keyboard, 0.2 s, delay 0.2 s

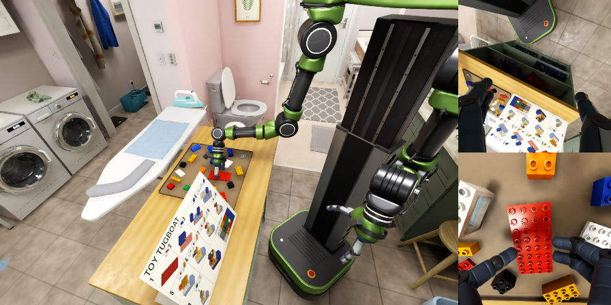R -105 856 824, 0 100 -2, 20 2 98, 48, tips 0 -33 130, 12 32 131, -12 32 131. L 299 617 325, -25 92 31, -6 31 -95, 126, tips 0 75 145, 12 -74 147, -12 -74 147. Base. Camera 880, -4 65 76, 100 6 0

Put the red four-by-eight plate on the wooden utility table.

R> a1 f3
